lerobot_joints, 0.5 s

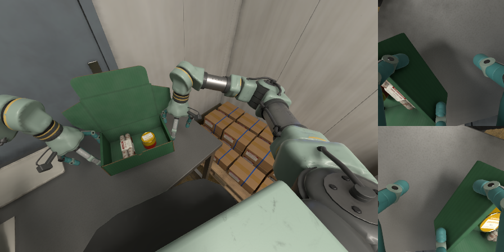R joints 76 40 -72 106 -129 110 118, 486 -146 186, 0 21 -98, 0 98 21, 103, tips 0 -59 146, 51 30 147, -52 30 147. L joints 79 46 -76 105 -123 106 115, 488 189 188, 0 -21 -98, 0 98 -21, 104, tips 0 60 147, 52 -30 147, -52 -30 147. Torso joints 411. Base. Camera 98 -33 644, 60 -28 -75, -42 -91 0
{"right_j1.pos": 75.6, "right_j2.pos": 39.5, "right_j3.pos": -72.1, "right_j4.pos": 105.6, "right_j5.pos": -128.8, "right_j6.pos": 110.0, "right_j7.pos": 118.3, "right_grip.pos": 73, "right_thumb_x.pos": 0.0, "right_thumb_y.pos": -59.4, "right_thumb_z.pos": 146.3, "right_index_x.pos": 51.5, "right_index_y.pos": 29.8, "right_index_z.pos": 146.8, "right_middle_x.pos": -51.7, "right_middle_y.pos": 29.9, "right_middle_z.pos": 146.8, "left_j1.pos": 78.6, "left_j2.pos": 45.6, "left_j3.pos": -76.1, "left_j4.pos": 105.3, "left_j5.pos": -123.5, "left_j6.pos": 105.6, "left_j7.pos": 115.4, "left_grip.pos": 73, "left_thumb_x.pos": 0.0, "left_thumb_y.pos": 59.8, "left_thumb_z.pos": 146.7, "left_index_x.pos": 51.6, "left_index_y.pos": -29.9, "left_index_z.pos": 146.7, "left_middle_x.pos": -51.8, "left_middle_y.pos": -29.9, "left_middle_z.pos": 146.7, "t1.pos": 411.3, "forward.pos": 0.0, "left.pos": 0.0, "turn_left.pos": 0.0}

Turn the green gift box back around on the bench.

{"right_j1.pos": 74.9, "right_j2.pos": 38.6, "right_j3.pos": -72.4, "right_j4.pos": 105.8, "right_j5.pos": -129.6, "right_j6.pos": 109.4, "right_j7.pos": 119.7, "right_grip.pos": 82, "right_thumb_x.pos": 0.0, "right_thumb_y.pos": -59.5, "right_thumb_z.pos": 146.3, "right_index_x.pos": 53.5, "right_index_y.pos": 47.8, "right_index_z.pos": 143.9, "right_middle_x.pos": -53.5, "right_middle_y.pos": 40.8, "right_middle_z.pos": 145.5, "left_j1.pos": 78.2, "left_j2.pos": 44.7, "left_j3.pos": -76.6, "left_j4.pos": 105.4, "left_j5.pos": -123.9, "left_j6.pos": 104.8, "left_j7.pos": 116.8, "left_grip.pos": 84, "left_thumb_x.pos": 0.0, "left_thumb_y.pos": 59.9, "left_thumb_z.pos": 146.0, "left_index_x.pos": 56.5, "left_index_y.pos": -49.8, "left_index_z.pos": 142.7, "left_middle_x.pos": -54.8, "left_middle_y.pos": -39.9, "left_middle_z.pos": 144.7, "t1.pos": 360.5, "forward.pos": 0.2, "left.pos": -0.2, "turn_left.pos": 0.0}
